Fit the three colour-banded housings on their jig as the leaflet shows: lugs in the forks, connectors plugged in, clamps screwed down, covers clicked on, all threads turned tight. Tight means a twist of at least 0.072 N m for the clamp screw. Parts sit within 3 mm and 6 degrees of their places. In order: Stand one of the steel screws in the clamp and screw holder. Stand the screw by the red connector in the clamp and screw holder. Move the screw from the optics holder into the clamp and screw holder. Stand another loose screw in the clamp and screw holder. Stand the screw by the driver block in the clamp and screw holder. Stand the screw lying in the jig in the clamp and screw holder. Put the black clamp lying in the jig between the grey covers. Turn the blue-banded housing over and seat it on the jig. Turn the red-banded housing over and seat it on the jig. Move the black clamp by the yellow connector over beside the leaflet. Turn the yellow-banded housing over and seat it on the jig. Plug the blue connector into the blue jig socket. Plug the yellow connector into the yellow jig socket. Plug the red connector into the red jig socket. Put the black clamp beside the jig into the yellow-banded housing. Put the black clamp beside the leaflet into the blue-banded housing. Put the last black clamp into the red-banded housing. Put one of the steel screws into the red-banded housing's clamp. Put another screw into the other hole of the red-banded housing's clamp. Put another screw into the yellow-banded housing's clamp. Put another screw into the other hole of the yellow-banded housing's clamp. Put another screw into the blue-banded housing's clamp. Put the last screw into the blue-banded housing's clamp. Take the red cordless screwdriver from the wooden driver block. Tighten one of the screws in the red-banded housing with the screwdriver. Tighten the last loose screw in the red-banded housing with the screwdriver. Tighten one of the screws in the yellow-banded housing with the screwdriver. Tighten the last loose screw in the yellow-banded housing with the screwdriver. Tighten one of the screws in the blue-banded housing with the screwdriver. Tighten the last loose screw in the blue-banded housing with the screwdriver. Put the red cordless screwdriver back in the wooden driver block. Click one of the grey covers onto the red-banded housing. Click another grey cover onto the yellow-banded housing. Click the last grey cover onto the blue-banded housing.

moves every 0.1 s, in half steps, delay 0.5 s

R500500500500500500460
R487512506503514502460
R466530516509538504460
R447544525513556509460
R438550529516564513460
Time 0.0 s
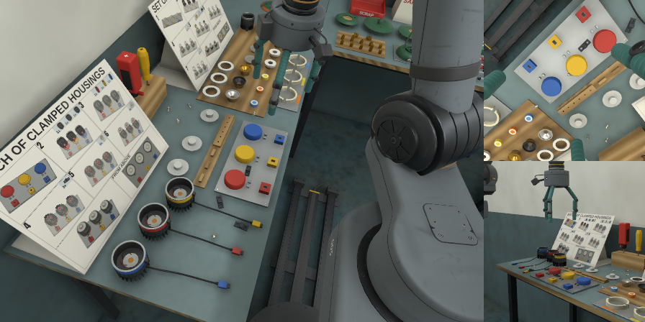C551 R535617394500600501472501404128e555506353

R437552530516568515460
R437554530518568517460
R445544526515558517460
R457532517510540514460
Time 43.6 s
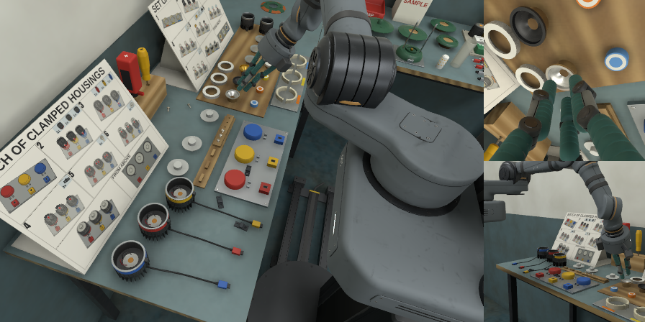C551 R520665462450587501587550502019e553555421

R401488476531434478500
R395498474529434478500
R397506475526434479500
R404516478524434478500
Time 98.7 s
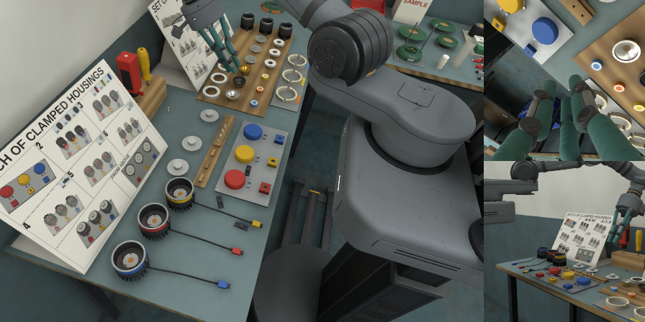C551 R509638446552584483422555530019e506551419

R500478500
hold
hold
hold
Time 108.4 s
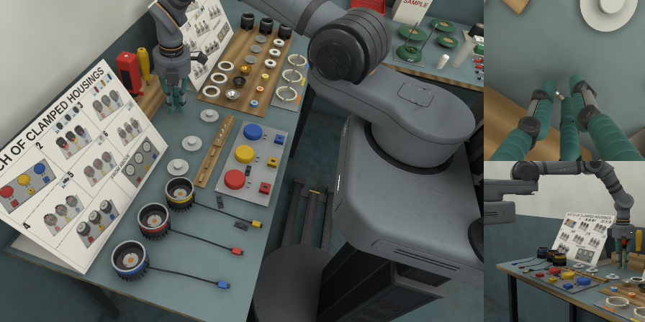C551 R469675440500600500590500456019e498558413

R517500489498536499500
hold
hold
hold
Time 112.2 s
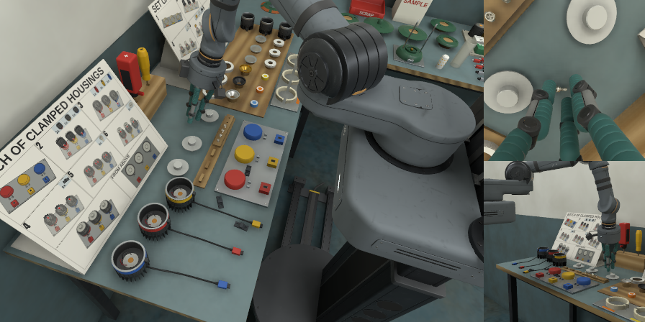C551 R482674431471595493462482409019e514549415

R509496501461550520500
R506496502462544518500
R506496502468536515500
R504498501480522508500
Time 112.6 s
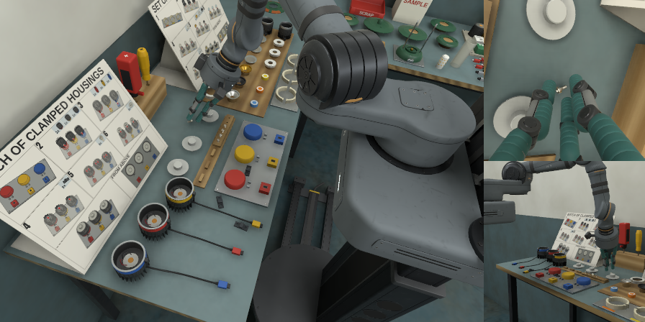C551 R483673431451587489434455440019e525554419

hold
R498502499499500502500
hold
R500500500
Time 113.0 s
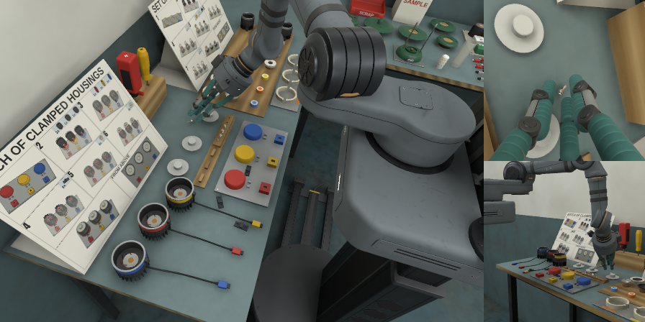C551 R485672431436576486427435479019e534559426

R499500502
R489506505
R480514508501498498500
R478518507
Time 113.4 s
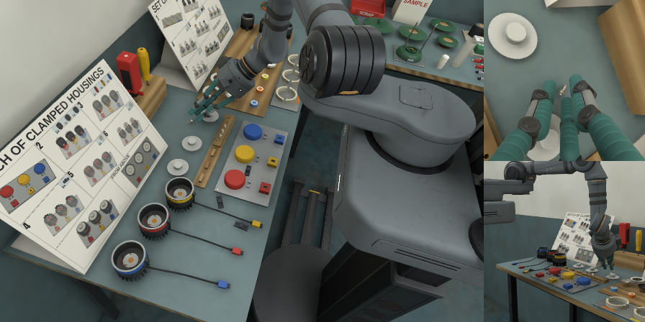C551 R485672431434574486428433484019e535561427

R487518506
R496518502
R500516500
R500512500
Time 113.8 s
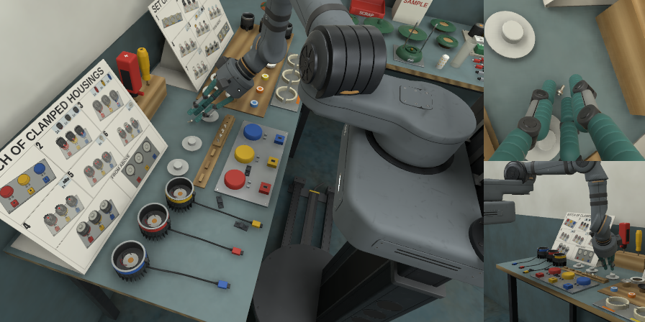C551 R483674432435574485428433483019e534562428

R499508502
hold
R500504500500500500488
R500506500
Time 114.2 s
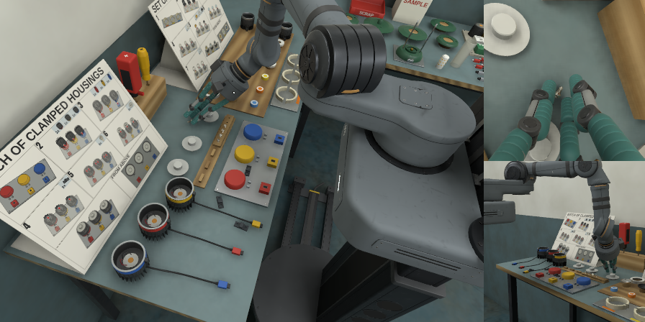C551 R481677432435574485427433483019e532565428

R500508500
hold
hold
hold
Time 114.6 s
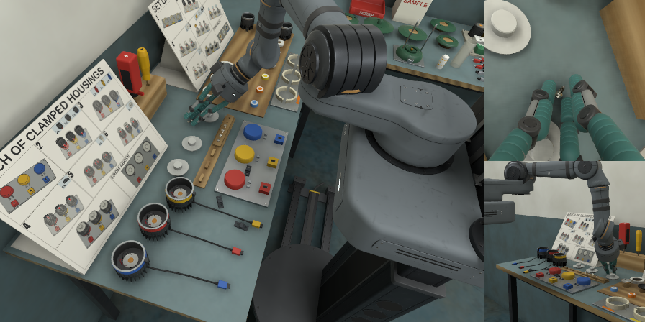C551 R481678433435574485428433483019e532567428

hold
R499504497500500500504
hold
hold
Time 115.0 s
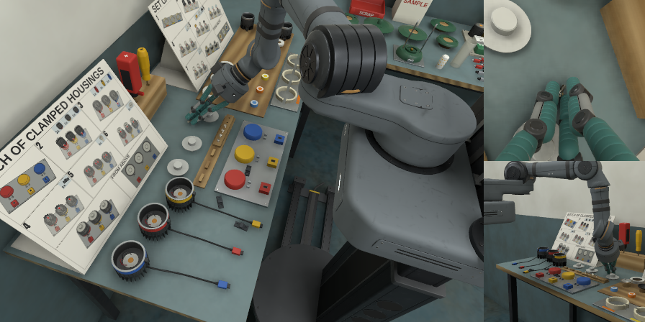C551 R481679433435574486428433483011e532567428

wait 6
R498486499
R498468499497502498500
R500462500484518495500
R501466498471534493500
R507474500461548491500
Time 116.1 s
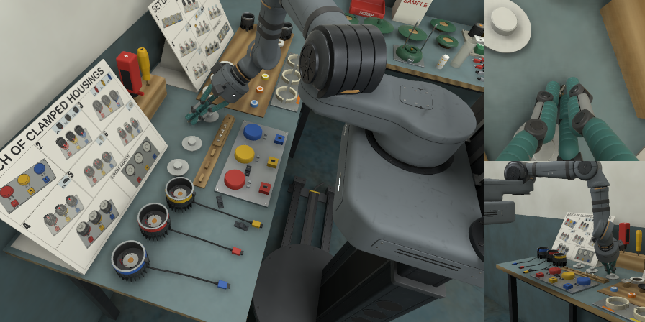C551 R481679433434574486428433483010e532567428

R512482500456556488500
R519490500454558489500
R527496499454560489500
R532500499454560489500
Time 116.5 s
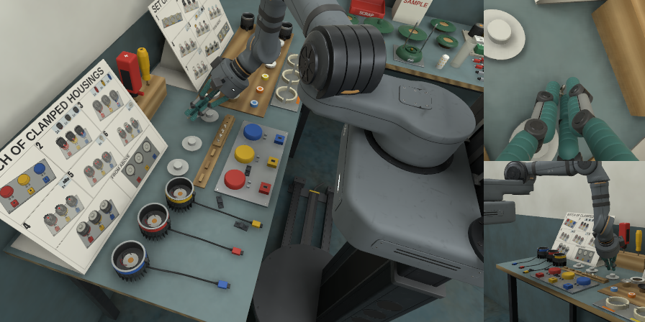C551 R481673433435575486425434495010e532560427

R532502499454560489500
R532502499453560491500
R530500498453560491500
R532500499455560492500
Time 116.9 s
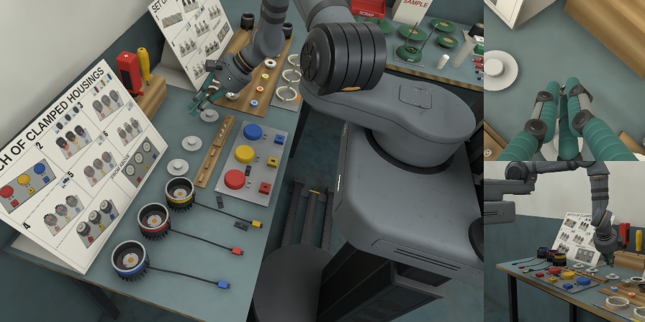C551 R484669433436576489429447547010e534555429

R532500499455560492500
R530500498455560492500
R530500498455560492500
R532500499457562493500
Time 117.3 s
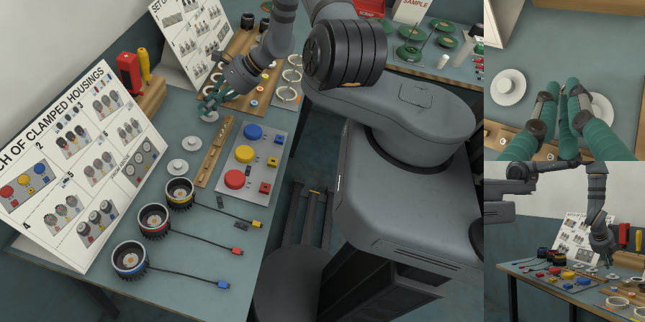C551 R491670432437577492459476588010e539554433

R532500499457562493500
R532500499456562495500
R532500499456562495500
R529502500457562496500
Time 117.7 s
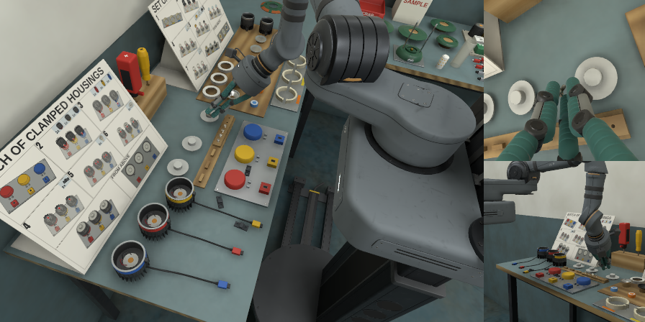C551 R498669432438578494503510600010e544553436

R529502500457562496500
R524506499456562497500
R519512500458562499500
R512518500462556496500
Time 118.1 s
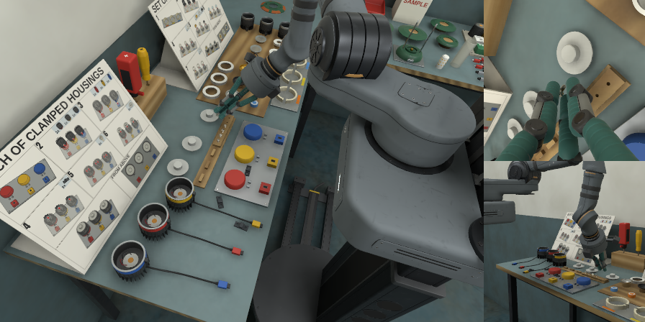C551 R504669432439579497542536583010e549552438

R506518499468546498500
R503512499482528498500
hold
R500500500500500500500
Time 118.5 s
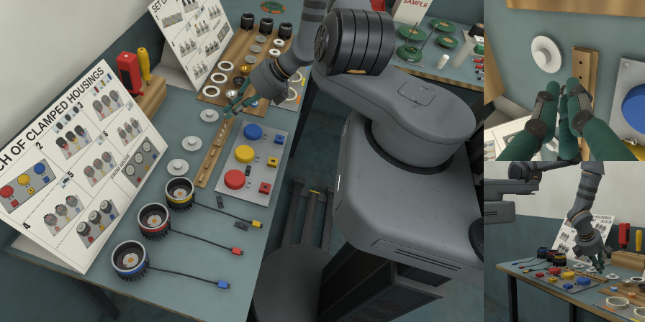C551 R510670432440580500573555539010e554553441

hold
R500500500
hold
R498502499
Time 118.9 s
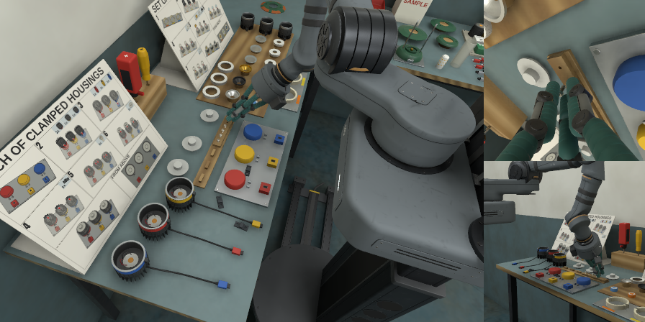C551 R512673432441581502581559499010e555556443

R498506499
R498508499498500499500
R500508500
hold
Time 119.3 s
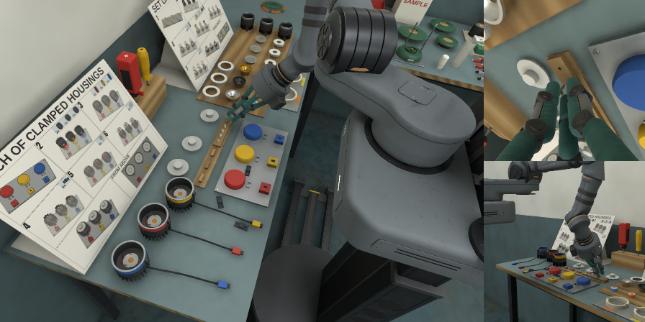C551 R512673432441581502581559499010e555556443

hold
R500502500
hold
R500502500
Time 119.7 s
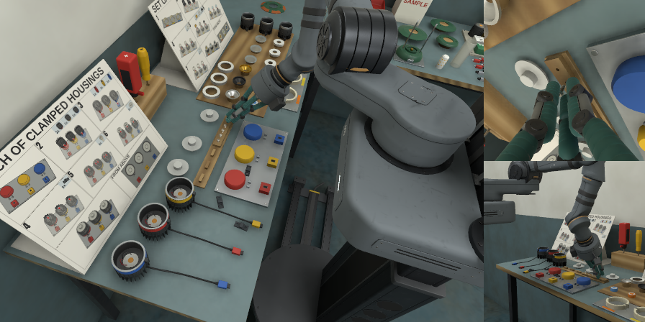C551 R512675432441581501581559499010e554558443

hold
R500502500
R500502500
R500502500
R500504500
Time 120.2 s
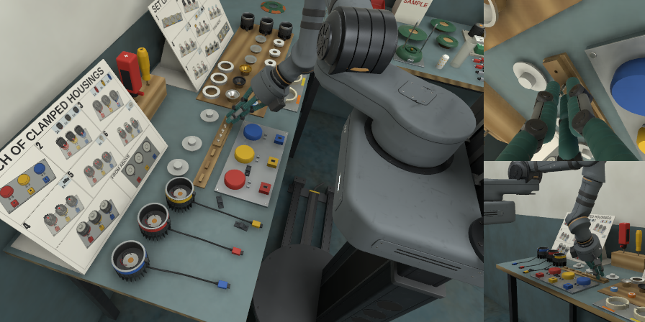C551 R512675432441581501581559499010e554558443

hold
hold
hold
R500500500500500500510
R500500500500500500508
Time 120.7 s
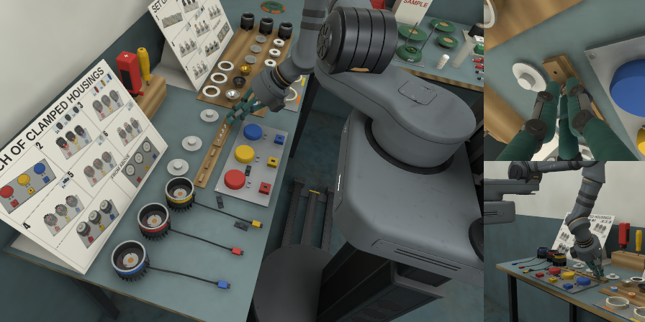C551 R512676432441581501581559499010e554558443

hold
hold
R500488500
R500470500
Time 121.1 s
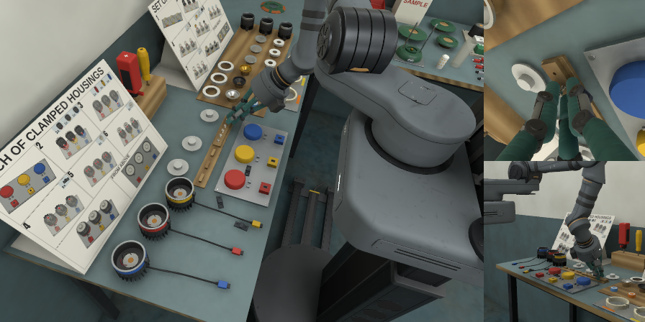C551 R512676432441581501581559499012e554559444

R501450496502496494540
R499438490504490483540
R496448466505486474540
R490472431505482467540
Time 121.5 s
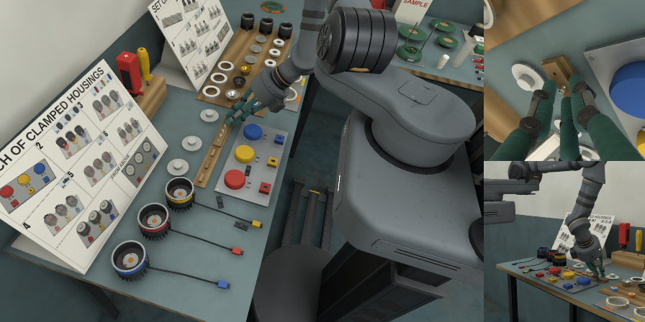C551 R512676432441581501581559499018e554559444

R487496407504480464540e399458410
R486514402504480464534e399480395
R490528421502482468500e412498408
R498540456500484474500
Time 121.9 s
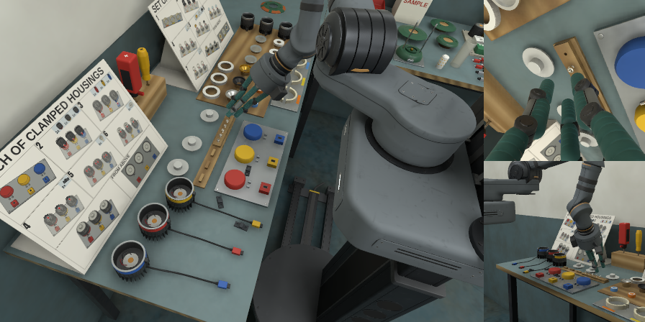C551 R512664429450587500587549505032e547541436

R501536484499490483500
R501518498499494490500
hold
hold
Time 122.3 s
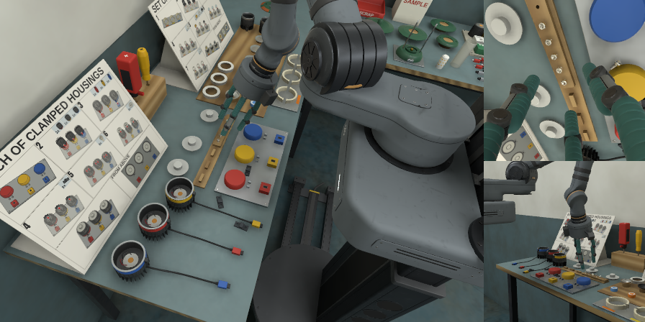C551 R509666410473596497594527519068e527536417

hold
R500508500
R500516500
R500518500
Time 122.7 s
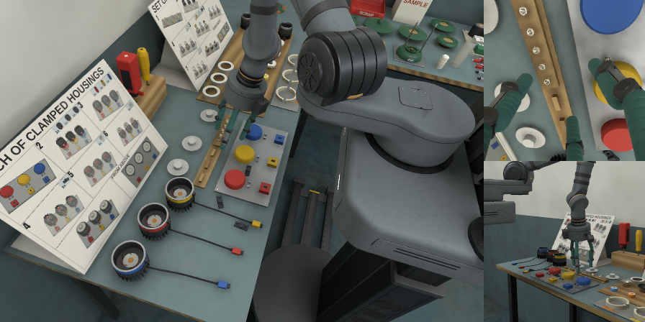C551 R509670408481598496595519524075e522539414

R500516500
R500516500
R500514500
R500508500
